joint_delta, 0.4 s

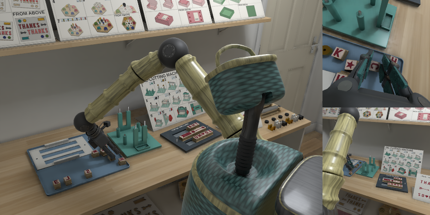R joints 130 3 29 94 -52 -74 -24, 744 -123 52, -13 -52 -85, -97 25 0, 26. Torso joints 529. Camera -225 672 914, 58 -68 -45, -75 -66 3

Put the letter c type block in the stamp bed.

R529514510506506474486474
